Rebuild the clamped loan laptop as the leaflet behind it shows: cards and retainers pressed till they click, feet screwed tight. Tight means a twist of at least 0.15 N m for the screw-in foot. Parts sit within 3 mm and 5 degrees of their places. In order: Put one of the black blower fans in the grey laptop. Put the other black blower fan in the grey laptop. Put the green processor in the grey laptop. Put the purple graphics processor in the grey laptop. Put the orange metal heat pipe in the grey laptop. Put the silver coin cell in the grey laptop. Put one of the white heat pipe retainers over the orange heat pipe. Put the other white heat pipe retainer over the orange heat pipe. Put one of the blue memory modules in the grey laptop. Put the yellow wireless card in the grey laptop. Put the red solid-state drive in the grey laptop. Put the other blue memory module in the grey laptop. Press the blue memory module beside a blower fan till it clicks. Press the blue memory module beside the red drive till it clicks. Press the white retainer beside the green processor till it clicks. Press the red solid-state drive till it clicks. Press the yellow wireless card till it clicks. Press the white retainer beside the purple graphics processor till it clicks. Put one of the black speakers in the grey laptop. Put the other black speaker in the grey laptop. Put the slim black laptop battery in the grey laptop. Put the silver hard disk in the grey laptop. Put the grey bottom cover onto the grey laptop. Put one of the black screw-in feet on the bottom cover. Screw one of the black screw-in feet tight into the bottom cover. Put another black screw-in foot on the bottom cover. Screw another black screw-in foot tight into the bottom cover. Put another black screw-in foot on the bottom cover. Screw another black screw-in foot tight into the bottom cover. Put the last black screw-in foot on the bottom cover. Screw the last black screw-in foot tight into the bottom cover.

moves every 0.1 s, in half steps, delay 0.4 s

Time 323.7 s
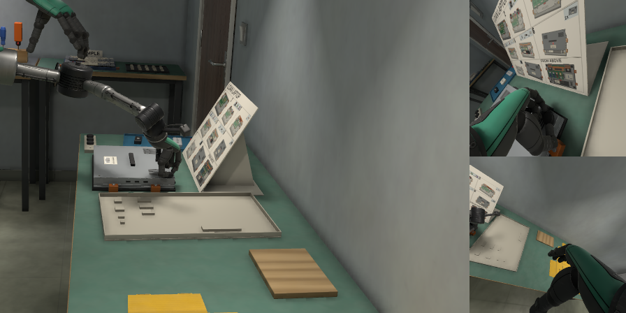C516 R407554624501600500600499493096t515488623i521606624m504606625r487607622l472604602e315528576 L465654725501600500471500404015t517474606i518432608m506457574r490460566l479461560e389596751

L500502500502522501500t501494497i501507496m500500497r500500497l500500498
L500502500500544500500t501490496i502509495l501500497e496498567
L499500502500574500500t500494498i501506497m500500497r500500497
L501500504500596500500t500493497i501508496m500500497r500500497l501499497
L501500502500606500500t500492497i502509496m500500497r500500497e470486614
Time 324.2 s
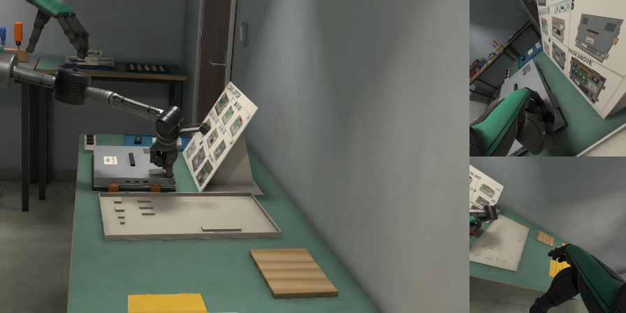C516 R407554624501600500600499493096t515488623i521606624m504606625r487607622l472604602e315528576 L464655725500600500518500402011t517472606i518436608m506457574r490460566l479461560e391596733

L501500502499610502500i502510495m500500497r500500497l500500498
L501500502499612502500m500500497r500500497l500500498
L502502501500614500500m500500497l500500498e455488587
L502502501498614499500
L502502501498610499500m500500497r500499498l500499498
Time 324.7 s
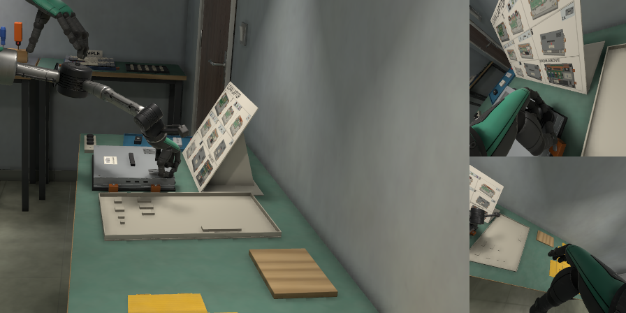C516 R406554624501600500600499493096t515488623i521606624m504606625r487607622l472604602e315528576 L464655725501600501450501413010t518471606i518436608m506456569r490460561l479460555e387595758

L500502500498600499500e473490536
L501502498500588500500
L501500498500582500500m500499499r499499499l500499499
L501500498498578499500
L502500499498578499500
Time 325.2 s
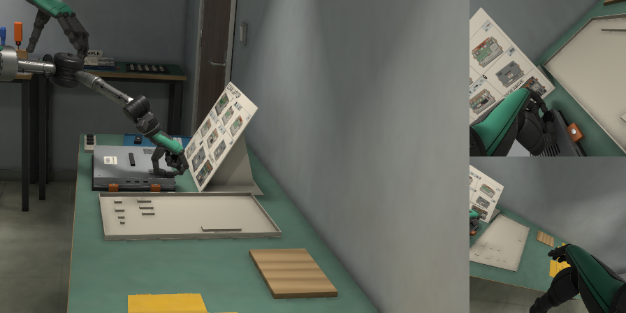C516 R407554624501600500600500494096t515488623i521606624m504606625r487607622l472604602e315528576 L465655725500600501401500489009t518470606i518436608m506456565r490460559l479460553e376592779

L502500499500580500500r500498499l500499500
L502500499500586500500
L501500498498592499500
L501502498498584499500
L499502498498566499500
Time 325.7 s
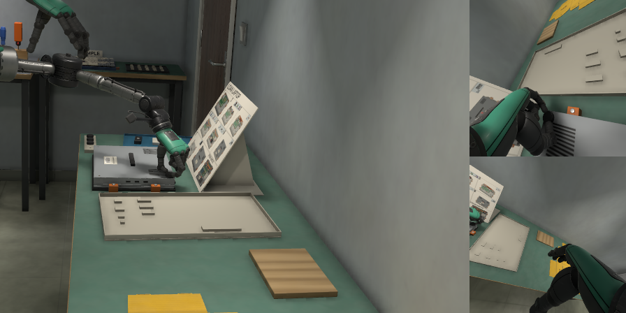C516 R407554624501600500600500493096t515488623i521606624m504606625r487607622l472604602e315528576 L465655725500600501427499569010t517470606i518436608m506455563r490459556l478459551e375594779

L499500498501538498500
hold
hold
L498500499500498500500t501494497i502509496
L498500499500496500500t500498499i500503499
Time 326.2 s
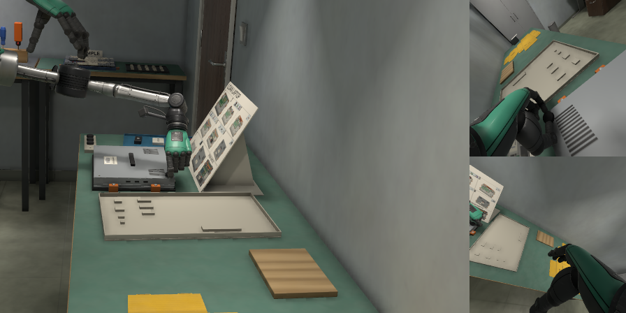C516 R407554624501600500600499493096t515488623i521606624m504606625r487607622l472604602e315528576 L466655725500600500488500599010t517470606i518436608m506455563r490457556l478458551e386598759

L498500499502492501500t500501500i500499500
L500500500502488499500
L500500500502472499500t501502500i500498500
L501500502502452501500t500503500i499497500
L499500504500430500500t500503500
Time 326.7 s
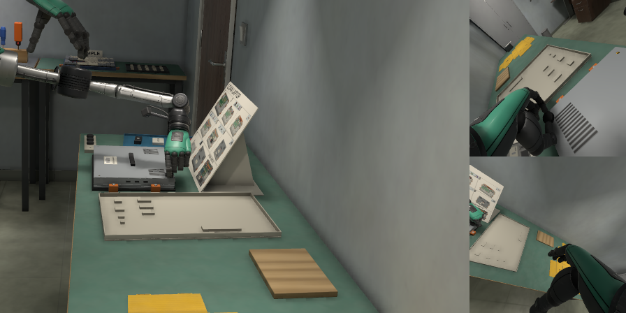C516 R407554624500600500600500494096t515488623i521606624m504606625r487607622l472604602e315528576 L465655725500600499498501600010t517470606i518436608m506455563r490457556l478458551e387597757

L499498504501414498500i500498500m500500501
L498498501499412498500m500501505r500501502l500500503
L498498499499418498500m500501506r500502506l501502505
L498498499498420499500m500500506r500501505l501503506
L498498499498420499500t501500500m500500506r500503504l500501503
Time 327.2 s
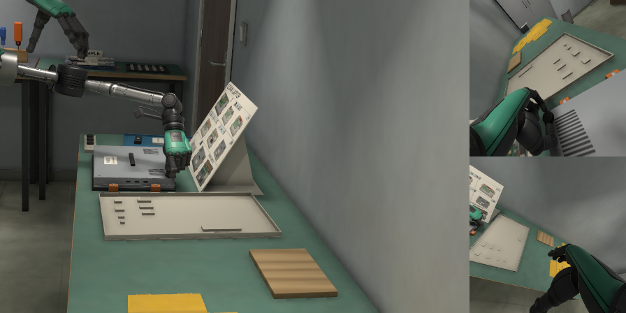C516 R407554624500600500600500493096t515488623i521606624m504606625r487607622l472604602e315528576 L466655725499600501471499596014t517473606i517433608m506455563r490457556l478458551e380598770

L498500499500418500500m500500505r500502503l500500502
L498500499500414500500m500500504r500501503l500500502
L498500499500404500500r500500502
L498500499500394500500r500500502
L500498500502390501500r500499501
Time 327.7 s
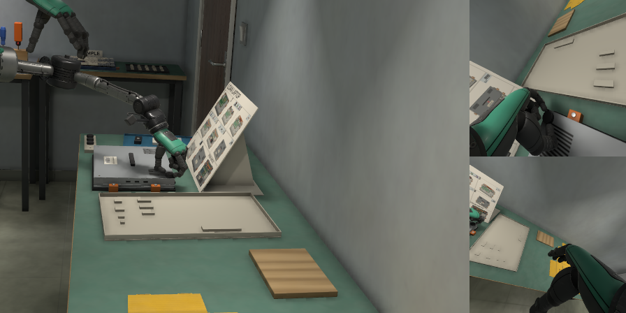C516 R407554624500600500600500493096t515488623i521606624m504606625r487607622l472604602e315528576 L465655725500600501409500542016t517475606i517432608m506456570r490459562l478460557e373594782

L498500499502388501500r500499501l501500501e548508418
L498500499502388501500r500499501
L497498497501388502500l501501501
L497500497501390502500
L497500497501396502500t500497500i500503500
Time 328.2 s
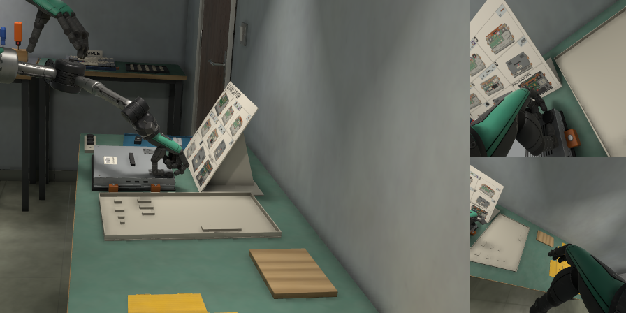C516 R407554624501600500600499493096t515488623i521606624m504606625r487607622l472604602e315528576 L465655725501600500411501455016t517475606i517431608m506456574r490461565l478460559e380597773

L497502495499414502500t500492500i500505500
L495502495499436502500t500491500i500505500
L496500499501468502500t500500501i501505500
L498500501502496501500t500502499i500503498
L499502502500522500500t500497497i501507496m500500497r500500497l500500498e498502543
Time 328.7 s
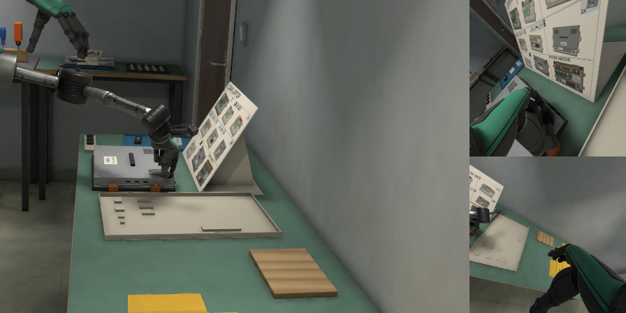C516 R407554624501600500600499493096t515488623i521606624m504606625r487607622l472604602e315528576 L465655725501600500489501401015t517474606i517432608m506456574r490460566l479461560e389599745

L499502502500544500500t501491496i502509495l500500497
L499500502500572500500t501491496m500500497r500500497l501500497
L499500504500596500500t501489496i502511495m500500497r500500497l501500497
L499500504500608500500m500500497r500500497e468490620
L501500502499610502500m500500497r500500497l500500498
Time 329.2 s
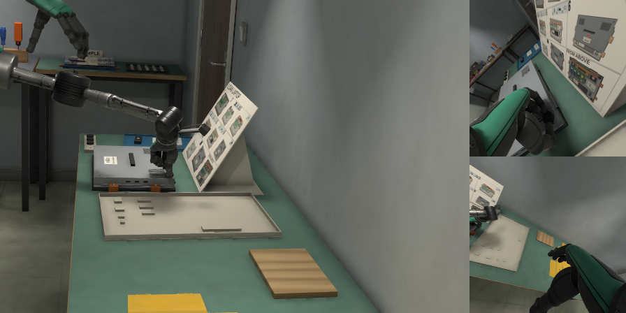C516 R407554624500600500600500494096t515488623i521606624m504606625r487607622l472604602e315528576 L464655725500600501512501401010t517471606i518436607m506456574r490460565l479461559e390598735

L501500502499612502500m500500497r500500497l500500498
L502500501498614499500e452488590
L502500501498614499500m500500497r500499498l500499498
L502500501498612499500
L500500500500602500500m500500497r499499498l500499498e473488538
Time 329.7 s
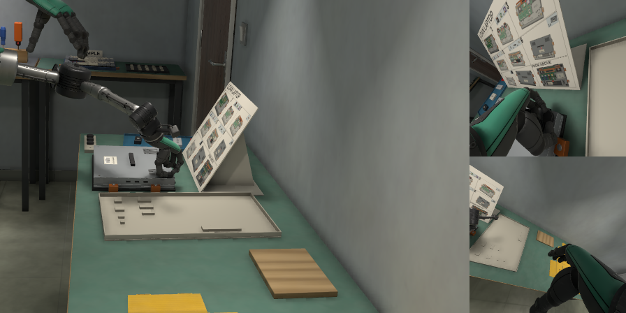C516 R407554624501600500600499493096t515488623i521606624m504606625r487607622l472604602e315528576 L464655725501600501441501419010t518471606i518436608m507456569r490460561l479461555e384597763

L501500498500590500500
L502500499498584499500
L502500499498582499500m500499499r500498499l500499499
L502500499498580499500
L501500498500582500500
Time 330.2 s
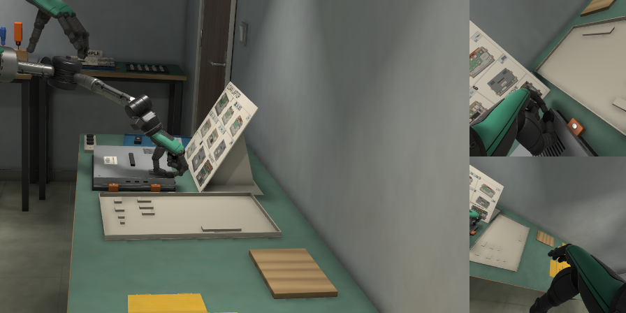C516 R407554624500600500600500493096t515488623i521606624m504606625r487607622l472604602e315528576 L465655725500600501400500508009t518470606i518436608m507456565r491459558l479460553e374594781

L501500498501590498500e539512442
L501500498499592498500
L501500498498580499500
L501500498500560500500
L499500498501534498500
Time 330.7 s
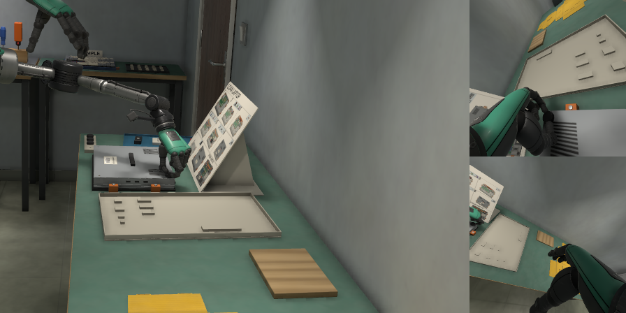C516 R407554624501600500600499493096t515488623i521606624m504606625r487607622l472604602e315528576 L465655725499600501434499575010t517470606i518436608m507455562r490458556l478459551e377598777

hold
hold
hold
L500500500502498501500t501493497i502508496
L500500500502496501500t500498499i500503499
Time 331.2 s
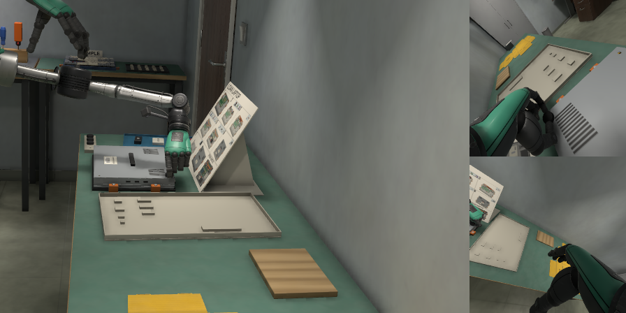C516 R407554624500600500600500494096t515488623i521606624m504606625r487607622l472604602e315528576 L465655725500600500498500600010t517470606i518436608m507455562r490457556l478459551e387598757

L500498500502492499500t500501500i500499500
L500500500501488498500t500502500i500498500
L500500500501472498500t500502500i500498500
L501500502502452501500t500503500i500497500
L499498504502430501500t500503500i499497500e458494584
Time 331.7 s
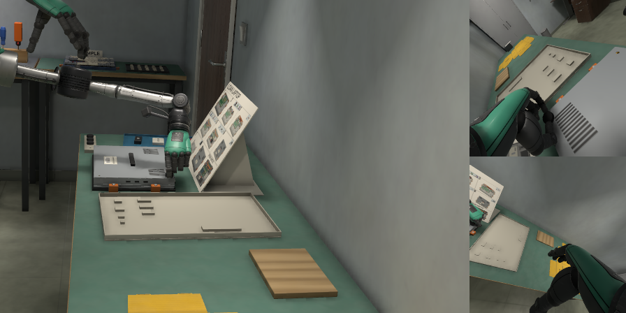C516 R407554624500600500600500493096t515488623i521606624m504606625r487607622l472604602e315528576 L465655725500600500498500600010t517470606i518436608m507455562r490457556l478459551e387598756

L499498504501414498500t500502500m500500501r500500501l500500501
L497500503499412498500m500501505r500500503l500501503
L498498499499418498500m500501506r500501503
L498498499498420499500m500500506r500502507l501502505
L498498499498420499500m500500506l500500504
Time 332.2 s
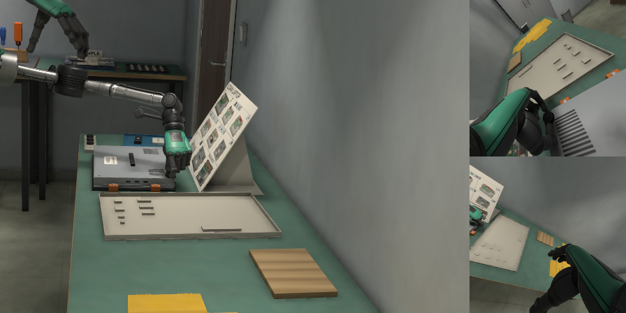C516 R407554624500600500600500493096t515488623i521606624m504606625r487607622l472604602e315528576 L466655725500600501471499596015t517474606i517433608m507455562r490457556l478459551e380598770

L498500499500418500500m500500505r500500504l500500503
L498498499500414500500m500500504r500500502l500500502
L498498499500404500500r500500502
L500500500500394500500l501500501
L500500500500390500500l501500501e543506435
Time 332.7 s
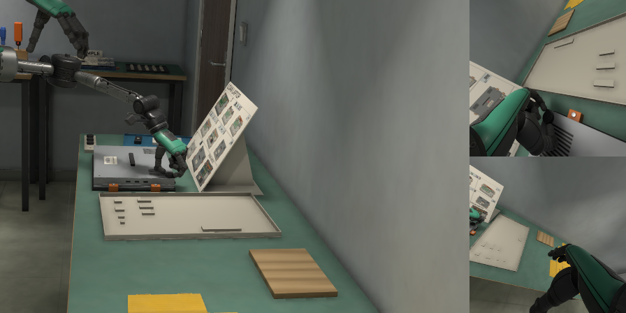C516 R407554624501600500600499493096t515488623i521606624m504606625r487607622l472604602e315528576 L465655725500600501412500548017t517475606i517431608m507456569r490459562l478461555e374593782

L498500499502388501500
L498498499502388501500
L495502496501388502500l500500501
L497500497501390502500e537508382
L497500497501396502500t501497500i501503500
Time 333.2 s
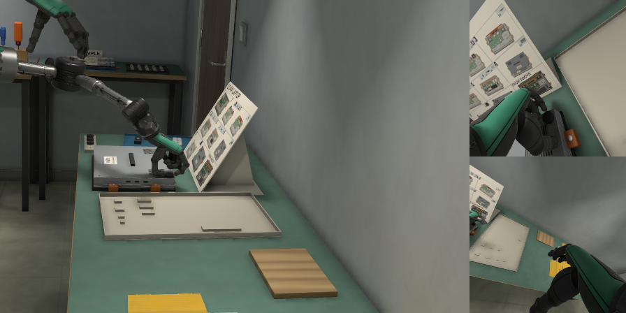C516 R407554624501600500600499493096t515488623i521606624m504606625r487607622l472604602e315528576 L465655725500600499410500455017t517475606i517431608m507456574r490459566l479460558e380595773

L497500497501414502500t501492500i501506500
L495502496499436502500t501490500
L496500499500468500500t500495500i500506499
L498500501502496501500t500502499i500503498
L499500502500522500500t500498497i501507496m500500498r500500498l500500498
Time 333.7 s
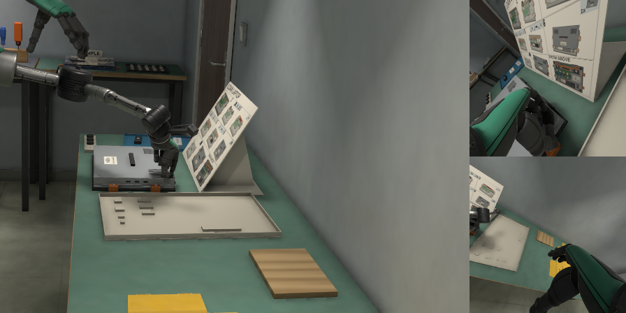C516 R407554624501600500600499493096t515488623i521606624m504606625r487607622l472604602e315528576 L465655725501600500489500401016t517474606i517432608m507456574r490459566l479461560e390597745

L499500502500544500500t501493496i502510495m500500497r500500497
L499500502500572500500t501491496i502510495m500500497l501500497e490498601
L499500502500596500500t501489496i502512495m500500497r500500497
L499500504499608502500m500500497r500500497l501499498
L501500502499612502500m500500497l500500498e461486608
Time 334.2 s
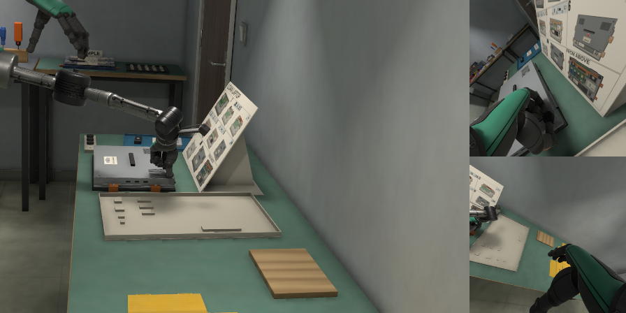C516 R407554624500600500600500494096t515488623i521606624m504606625r487607622l472604602e315528576 L464655725500600500512500401010t517471606i518436608m507456574r490459565l479461559e390597735

L501500502500612500500m500500497r500500497l500500498
L502500501500612500500
L502502501500614500500m500500497r500499497l500499498e454488574
L500502500498612499500
L500502500498602499500m500500497l500499498e473488538
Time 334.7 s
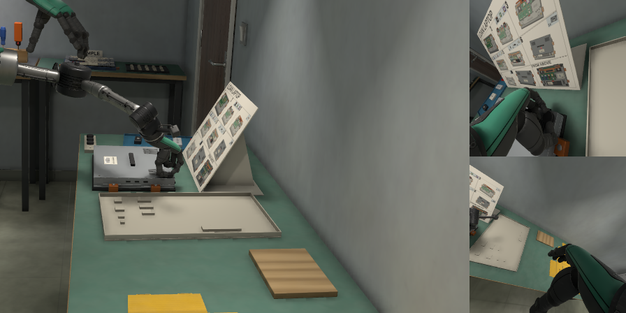C516 R407554624501600500600499494096t515488623i521606624m504606625r487607622l472604602e315528576 L464655725500600501441501419010t518471606i518436608m507456569r490459561l479460556e385596763

L501502498498588499500t500490495m500499498r499499498l500499498
L501502498500582500500
L500502500500580500500
L500500500500580500500
L501502498499582502500
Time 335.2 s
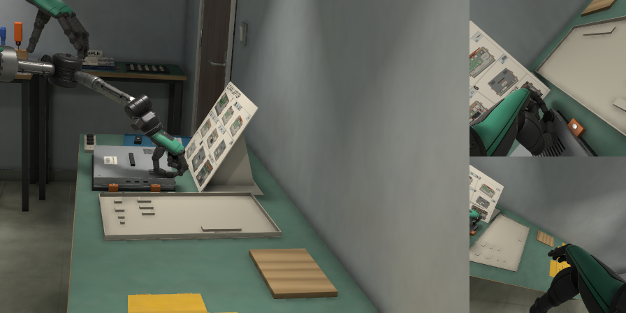C516 R407554624500600500600500493096t515488623i521606624m504606625r487607622l472604602e315528576 L465655725500600501401500517010t518470607i517436608m507456564r490459558l478459553e374593781

L501502498499590502500
L501502498498594499500
L501502498498582499500
L499500498498562499500
L498500499500534500500
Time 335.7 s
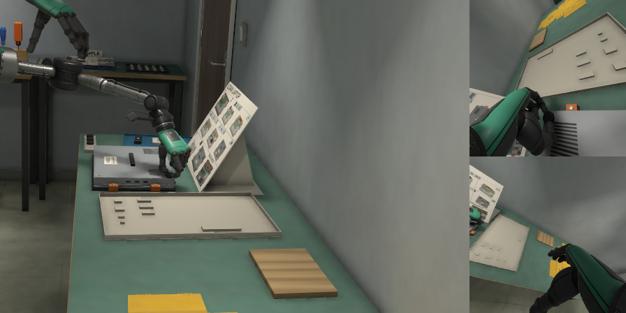C516 R407554624501600500600499493096t515488623i521606624m504606625r487607622l472604602e315528576 L465655725500600502439499579010t518471607i518436608m507455563r490458556l478458551e377596777

L498500499500512500500
hold
hold
L500500500500498500500t500492497i502510496r500499500
L500500500500496500500t500497499i501503499
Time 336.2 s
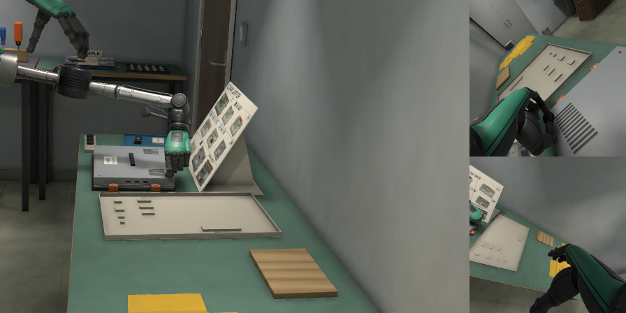C516 R407554624500600500600500494096t515488623i521606624m504606625r487607622l472604602e315528576 L466655724501600500498500600010t518471606i517436609m507455563r490458556l478458551e387598757

L500500500500492500500t500501500i500499500r500501500
L500500500502486501500t500502500r500501500e491496524
L499500502502472501500t500502500i499498500
L499500502500452500500t500503500i500497500
L499500504500430500500t500504500i500496500
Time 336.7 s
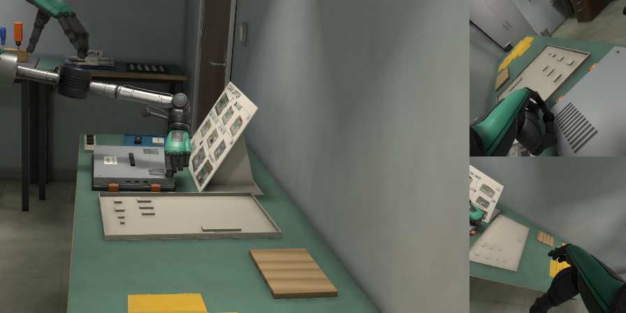C516 R407554624501600500600500493096t515488623i521606624m504606625r487607622l472604602e315528576 L466655724500600500498500600010t518471607i518436609m507455563r490458556l478458551e387598757

L499498504500416500500t500502500m500500501r500500501l500500501e452484580
L498498501499414498500i500499499m500501505r500500503l500500503
L496498499499418498500m500500506r500501503l500501503
L497498497498422499500m500500506r500501507l501502505
L499498498498422501500m500500505r500501505
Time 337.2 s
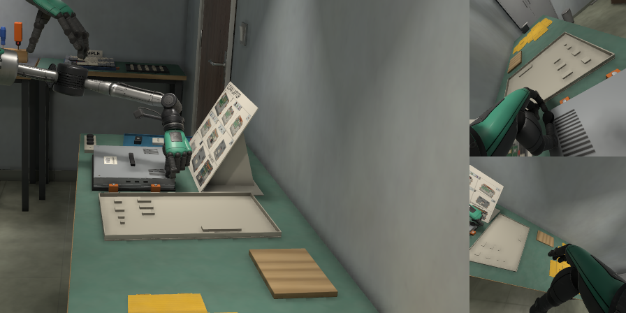C516 R407554624500600500600500493096t515488623i521606624m504606625r487607622l472604602e315528576 L466655725500600501463499593016t517474607i517432609m507455563r490459556l478458551e380598771

L498500499500418500500m500501505r500500504l500500503
L498500501500412500500r500500502l500500502
L498498499500402500500r500500502
L501498498500394500500r500500502
L501498498502388499500l501500501
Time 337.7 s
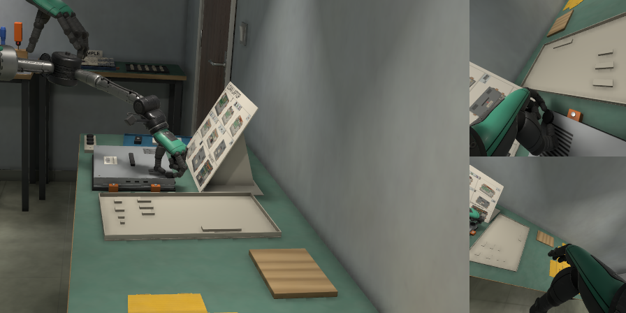C516 R407554624501600500600500493096t515488623i521606624m504606625r487607622l472604602e315528576 L465655725500600501410500543017t517475607i517431608m507455571r490460563l478460557e374592781

L498500499502388501500e548508418
L497500497502388501500
L497498497501388502500
L495500496501390502500
L497500497501396502500t500497500i500503500l500501500
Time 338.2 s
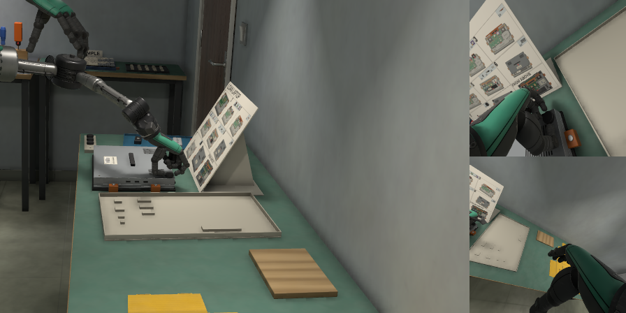C516 R407554624501600500600499493096t515488623i521606624m504606625r487607622l472604602e315528576 L465655725501600500411501455016t517475607i517431608m507456574r490460566l478460559e380593772

L497502495499414502500t500491500i500505500
L495502496499436502500t500490500i500505500
L494500498501468502500t500499500i501505500
L498500501502496501500t500502499i500502499
L499502502500522500500t500498497i501507497m500500498r500500498l500499498e501498542
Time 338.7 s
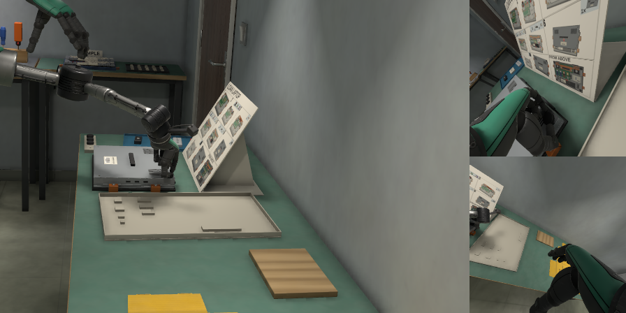C516 R407554624501600500600499493096t515488623i521606624m504606625r487607622l472604602e315528576 L465655725501600500489501401016t517475607i517432608m507456574r490460566l479461559e390597745

L499502502500546500500t501492496i502509495m500500497r500500497l501500497
L499500502499574502500t501491496i502509495m500500497r500500497l501499497
L499500502499594502500t501489496i502511495m500500497r500500497l501499497
L499500502498606499500m500500497r500500497e469484616
L501500502498612499500m500500497r500500497l500500498
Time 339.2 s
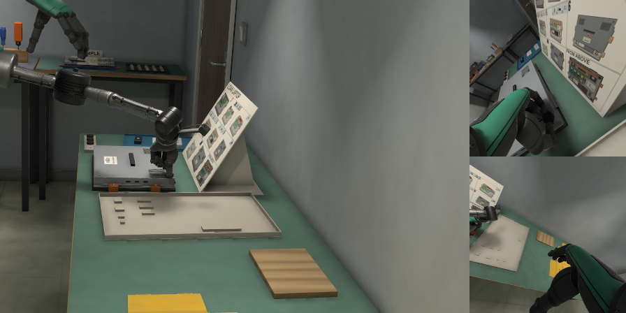C516 R407554624500600500600500494096t515488623i521606624m504606625r487607622l472604602e315528576 L464655725500600501512501401011t517472606i518436608m507456574r490460566l479461559e391596735

L501500502500612500500m500500497r500500497l500500498
L501500502500612500500e455488587
L502500501500612500500m500500497r500499497l500499498
L502500501498612499500
L500500500498600499500m500500497l500499498e473488536
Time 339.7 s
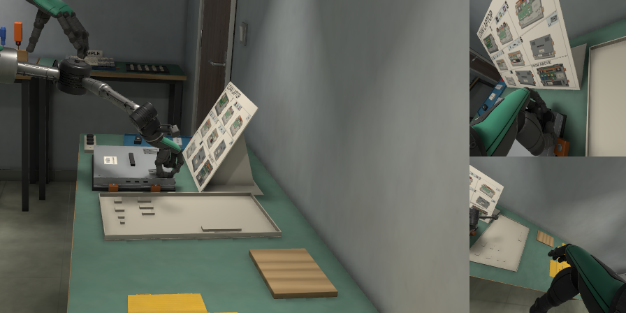C516 R407554624501600500600499494096t515488623i521606624m504606625r487607622l472604602e315528576 L465655725500600500433501426010t518471606i518436608m507456568r490460561l479460554e385594764

L500500500498586499500
L501500498500578500500i502512494m500499498r500499499l500499499
L501500498500578500500
L502500499500578500500
L502500499498578499500t500490495r499499499
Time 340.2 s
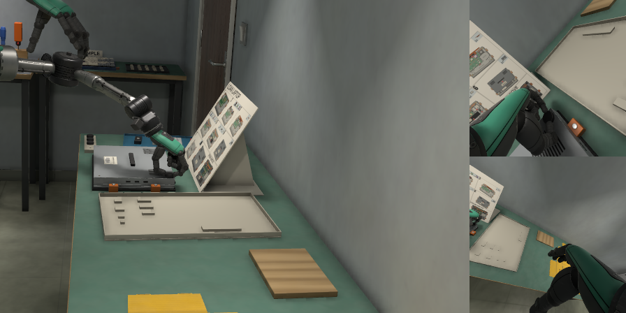C516 R407554624501600500600499494096t515488623i521606624m504606625r487607622l472604602e315528576 L465655725500600501401500516009t518470606i518436608m507456564r490459557l478459552e375591781

L502500499498586499500
L501502498500594500500
L501500498500584500500
L501500498498566499500
L499500498498540499500
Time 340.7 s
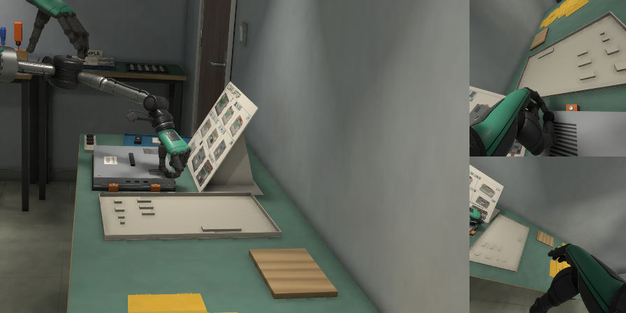C516 R407554624501600500600499493096t515488623i521606624m504606625r487607622l472604602e315528576 L465655725500600501437499578010t518470607i518436608m507455562r490458556l478458551e376595778

L498500499500516500500
hold
hold
L500500500502498499500t501491496i502510495r500499500
L500500500502496499500t501496498i501505498
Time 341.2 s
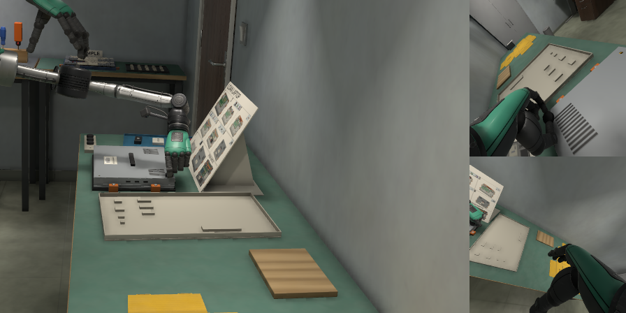C516 R407554624501600500600499493096t515488623i521606624m504606625r487607622l472604602e315528576 L466655724500600500495500600010t518471606i518436608m507455562r490458556l478458551e387597757

L500500500500492500500t500501500i500499500r500501500
L500500500500488500500r500501500
L500500500502472501500t500502500i500498500
L501500502502452501500t500503500i500497500e466498569
L499500504501430498500t500504500
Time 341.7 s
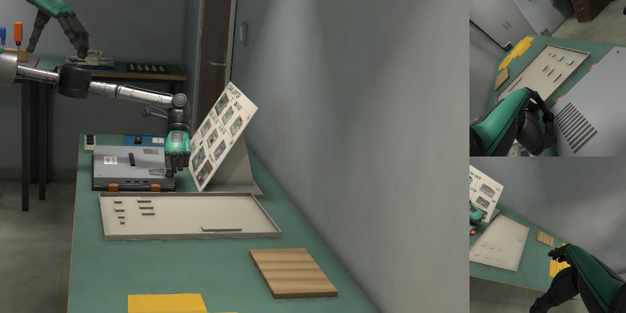C516 R407554624501600500600499493096t515488623i521606624m504606625r487607622l472604602e315528576 L465655724500600500498500600010t517471606i518436608m507455562r490457556l478458551e387597757

L497498503501416498500i499497500m500500501
L498498501498414499500t500501500m500501505r500502503l500501501
L498498499498418499500i500499500m500502507r500501506l501502505e474470542
L498498499498422499500t500499500m500502508r500501505l500502504
L498498499498422499500m500500506l501502506
